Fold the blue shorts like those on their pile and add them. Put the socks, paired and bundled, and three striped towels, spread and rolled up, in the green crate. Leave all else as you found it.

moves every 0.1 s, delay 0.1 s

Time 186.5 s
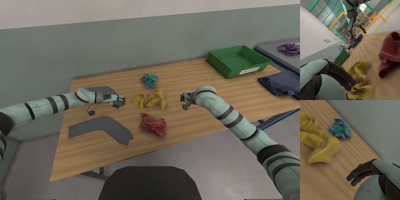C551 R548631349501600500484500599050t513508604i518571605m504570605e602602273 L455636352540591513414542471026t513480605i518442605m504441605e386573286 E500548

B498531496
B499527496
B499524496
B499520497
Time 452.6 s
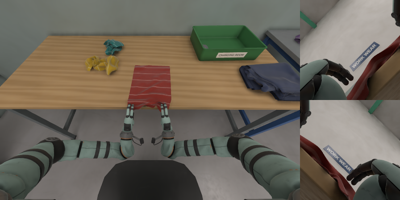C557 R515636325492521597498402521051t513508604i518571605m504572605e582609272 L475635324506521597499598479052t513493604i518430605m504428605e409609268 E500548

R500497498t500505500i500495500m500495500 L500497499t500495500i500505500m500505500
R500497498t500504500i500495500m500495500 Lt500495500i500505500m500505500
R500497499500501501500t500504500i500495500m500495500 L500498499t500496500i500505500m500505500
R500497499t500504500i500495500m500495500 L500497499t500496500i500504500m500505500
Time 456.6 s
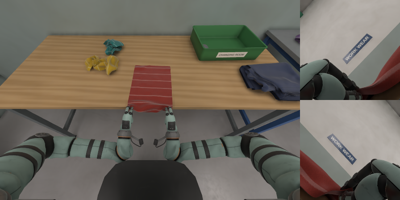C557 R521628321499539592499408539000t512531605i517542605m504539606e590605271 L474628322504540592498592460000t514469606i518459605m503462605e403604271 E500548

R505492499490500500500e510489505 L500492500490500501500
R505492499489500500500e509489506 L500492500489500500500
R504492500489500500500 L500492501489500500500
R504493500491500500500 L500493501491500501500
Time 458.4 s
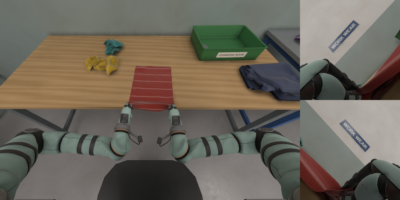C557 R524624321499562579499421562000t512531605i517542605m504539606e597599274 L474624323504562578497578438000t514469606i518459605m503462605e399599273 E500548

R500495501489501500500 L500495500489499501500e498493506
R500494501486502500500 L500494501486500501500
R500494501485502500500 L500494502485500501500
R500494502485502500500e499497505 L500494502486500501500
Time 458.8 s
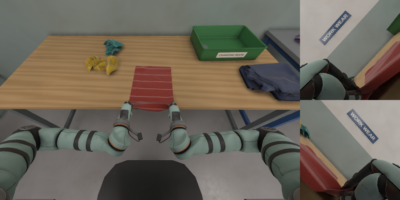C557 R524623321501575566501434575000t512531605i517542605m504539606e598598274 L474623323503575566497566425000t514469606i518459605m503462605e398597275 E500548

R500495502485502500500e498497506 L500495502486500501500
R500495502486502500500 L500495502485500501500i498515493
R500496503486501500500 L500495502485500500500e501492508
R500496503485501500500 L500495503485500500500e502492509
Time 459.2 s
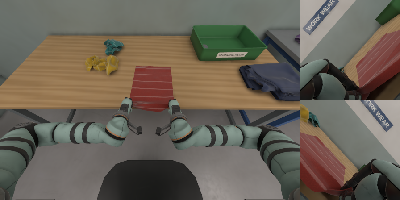C557 R524622322502588548503452588000t512531605i517542605m504539606e597598275 L474622324502588547496547412000t514469606i518459605m503462605e398594277 E500548

R500496503485501500500 L500496503485500501500e503493509
R501496503485500501500 L500496503485500501500e503492509
R501496504485500501500 L500496504485500501500e504491510
R501497505485500500500 L500497505485500501500e504491511
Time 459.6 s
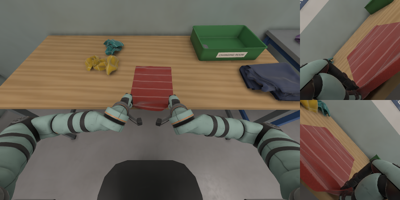C557 R524621323501596529504471596000t512532605i517542605m504539606e596597277 L475621325501596529496529404000t514468605i518458605m503462605e399591281 E500548

R500497505485500500500 L500497505485499500500e504490511
R500497505485500501500 L500497505485499500500
R500497505486500501500 L500497505486500501500
R501497505486500501500 L501497506485501501500
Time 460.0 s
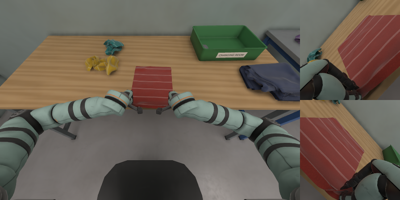C557 R524621325500600503504497600000t512532605i517542605m504539606e594594281 L475621327500600503496503400000t514468605i518458605m503462605e401587285 E500548

R501498506485500501500 L501498506485500501500
R501498506485500500500 L500498506485500500500
R500499506485500500500 L500498507485500500500
R500500507485500501500 L500499507486500501500
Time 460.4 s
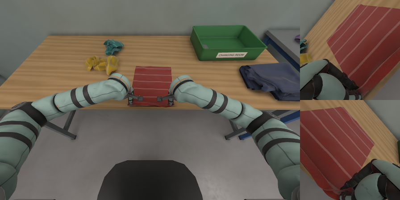C557 R524621327500598480504520598000t512532605i517542605m504540606e592591286 L475621329499598480496480402000t514468605i518458605m503462605e403583290 E500548

R501500508485500501500 L500501507486500501500
R501501508486500501500 L500502508485500500500
R500502508486500501500 L500502508485500500500
R500503508485500500500 L500503508485500501500
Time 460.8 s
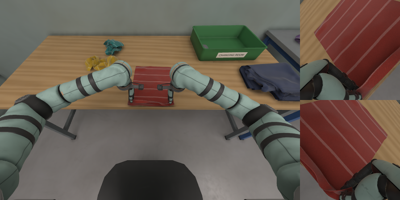C557 R524622330498591458504542591000t512532605i517542605m504540606e589587290 L475622332498591458496458409000t514468605i518458605m503462605e407579294 E500548

R501504508485500500500 L500503508486500501500
R501504508486500501500 L500504508487500501500
R501504508489500501500 L500505508489500500500
R500506507492500500500 L501505507492500500500
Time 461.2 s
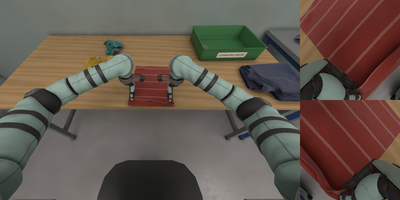C557 R524624333497579439503561579000t512532605i517542605m504540606e584583295 L475624335497580440497439420000t514468605i518458605m503462605e414577298 E500548

R500507506494501500500 L500506506494500500500
R500507505496500500500 L500507505495500500500
R500505504497500500500 L500505504496500500500
R501503502498500500500 L500503502
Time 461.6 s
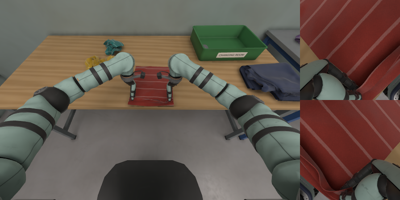C557 R524627336497573432503568573000t512532605i517542605m504540606e579583297 L475627338497573432497432427000t514468605i518458605m503462605e420577300 E500548

L500501500
R500499499 L500499499500500501500
hold
hold
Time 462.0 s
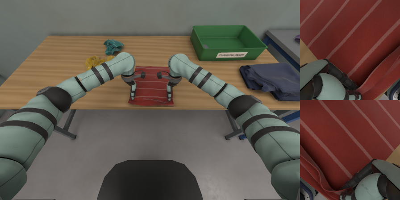C557 R524628337497572431503569572000t512532605i517542605m504540606e578583297 L475628339497572431497431428000t514468605i518458605m503462605e421577300 E500548

R500497497t503524489i498484492 L499497497i498515493m501507496
R500495496t502515493i499492496m500498497 L499496496t500484493i499507496m500500498
R500495496t501498498i500508500m499513500 L500495495t499501498i500490501m500486501
R500495495t500486500i500518501m500519500 L500495495t499514499i500483500m500476502
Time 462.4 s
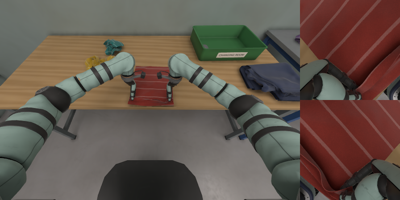C557 R524627336497572431504569572000t512533605i518543606m504541606e578583297 L475627338497572431497431428000t514467605i518456606m503461605e421577300 E500548

R500495495t501483500i500519499m500517499 L499495495t499517500i499481500m501479501
R500495496m500513499 L500495495i499487499m501486499
R500495496t500493500i500506499m500506499e499502500 L500495495i500495499m500496498
R500495495i500501500m500503500 L500495495t500502500m500499499
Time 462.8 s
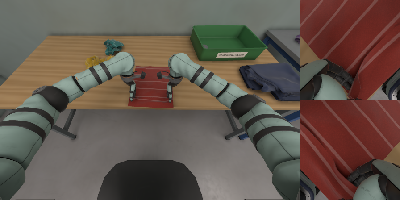C557 R524626334497572431503569572031t513518604i518562605m504560605e580582297 L475626336497572431497431428031t513482604i517438605m504438606e419576300 E500548

R500495495 L500495495
R500495496 L500495496
L500496497
hold
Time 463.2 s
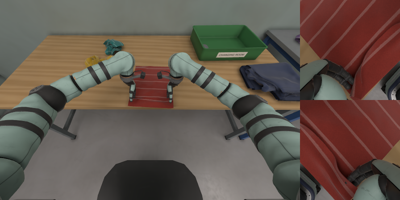C557 R524624333497572431503569572033t513517604i518562605m504562605e581582296 L475624335497572431497431428032t513483604i518439605m504438605e418575300 E500548

hold
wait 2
R499498498
hold
hold
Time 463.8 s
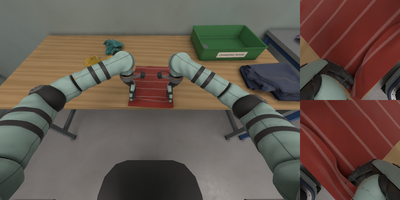C557 R524624333497572431503569572033t513517604i518562605m504562605e581582296 L475624335497572431497431428032t513483604i518439605m504438605e418575300 E500548

hold
R500498501t500495500i500506500m500506500 L500499502t500506500i500494500m500494500
R500498504501500500500t500489500i500511500m500511500 L500498505502500499500t500512500i500488500m500489500
R501498507503500500500t500489500i500511500m500511500 L500497507503500499500m500489500
R501497508504500500500 L500497508504500500500
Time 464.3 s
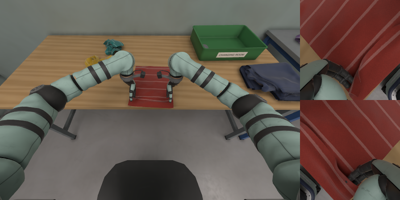C557 R524624334497573431503569572041t513513605i518566605m504567605e580582297 L475624336497573432497432427042t513487605i518434605m504433605e418575300 E500548

R500495506507500501500 L501496507507500499500
R499492503511499501500 L502493503511501498500e495506495
R498489500513499501500 L502489499513501498500
R497487497514499501500 L502487497514501498500
